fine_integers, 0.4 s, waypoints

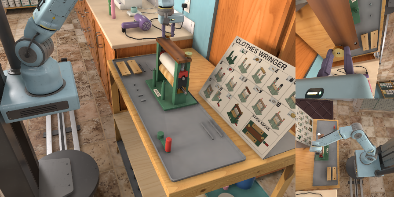R 597 -21 252, 1 -1 -100, -99 15 -1, 28. Base. Camera 176 -967 644, 28 76 -58, 94 -34 1
59720,-2054,25153,-20463,23831,-208,2783,0,0,0

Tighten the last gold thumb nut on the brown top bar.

60383,-1050,25147,-8387,30321,-188,1814,2,18,0
